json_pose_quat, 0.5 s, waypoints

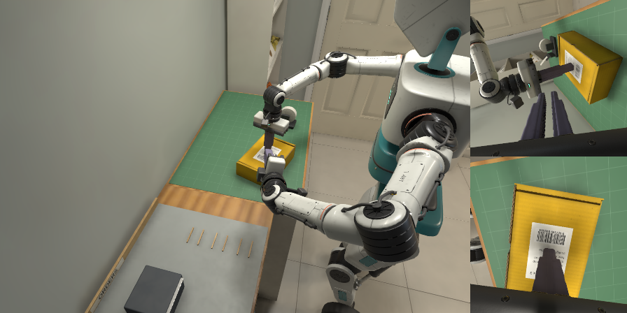R 505 46 81, 1 0 -100, 100 -9 1, 0. L 450 205 207, 43 -87 -24, 2 27 -96, 11. Base. Camera 215 923 851, 34 -67 -66, -89 -46 1
{"right": {"position": [0.505, 0.046, 0.081], "rotation": [0.003, 0.737, 0.676, 0.003], "gripper": 0.000}, "left": {"position": [0.450, 0.205, 0.207], "rotation": [0.181, -0.125, 0.777, -0.590], "gripper": 0.011}, "base": [0.000, 0.000, 0.000]}

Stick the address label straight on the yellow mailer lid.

{"right": {"position": [0.508, 0.073, 0.088], "rotation": [0.003, 0.737, 0.676, 0.001]}, "left": {"position": [0.451, 0.205, 0.206]}}
